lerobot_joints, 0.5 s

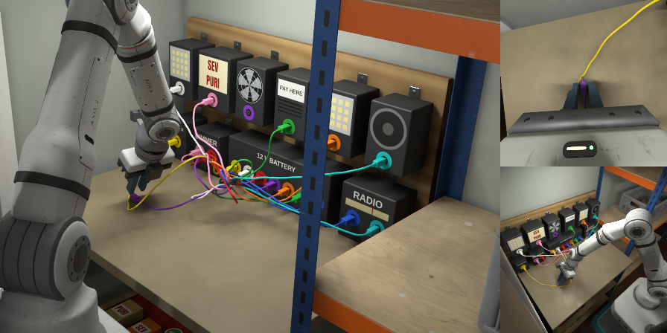R joints -32 30 116 60 27 -105, 471 362 38, 5 50 -87, 100 -10 0, 18. Torso joints 441. Camera -288 -744 667, 65 64 -40, 71 -70 4
{"j1.pos": -32.1, "j2.pos": 30.3, "j3.pos": 115.9, "j4.pos": 60.2, "j5.pos": 27.2, "j6.pos": -105.3, "grip.pos": 17, "t1.pos": 441.0}

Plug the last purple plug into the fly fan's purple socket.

{"j1.pos": -32.3, "j2.pos": 32.7, "j3.pos": 116.0, "j4.pos": 64.9, "j5.pos": 25.6, "j6.pos": -109.9, "grip.pos": 17, "t1.pos": 441.0}
